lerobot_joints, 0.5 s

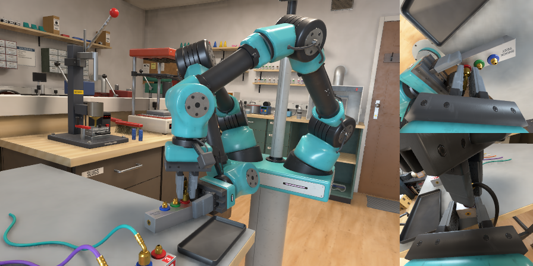R joints -14 64 115 -150 87 -20, 694 -10 23, 96 -25 -12, -25 -97 0, 35. L joints -24 58 79 -22 54 -100, 703 -19 57, 0 -1 -100, 65 -76 0, 15. Camera 1176 273 268, -86 -48 -15, -50 87 6
{"right_j1.pos": -14.4, "right_j2.pos": 64.0, "right_j3.pos": 114.5, "right_j4.pos": -149.8, "right_j5.pos": 87.0, "right_j6.pos": -20.2, "right_grip.pos": 37, "left_j1.pos": -24.5, "left_j2.pos": 57.7, "left_j3.pos": 78.8, "left_j4.pos": -22.2, "left_j5.pos": 54.1, "left_j6.pos": -99.9, "left_grip.pos": 16}

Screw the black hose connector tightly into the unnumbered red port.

{"right_j1.pos": -14.3, "right_j2.pos": 64.0, "right_j3.pos": 114.5, "right_j4.pos": -150.0, "right_j5.pos": 87.1, "right_j6.pos": -20.1, "right_grip.pos": 0, "left_j1.pos": -24.5, "left_j2.pos": 57.5, "left_j3.pos": 79.1, "left_j4.pos": -22.5, "left_j5.pos": 53.8, "left_j6.pos": -99.7, "left_grip.pos": 32}
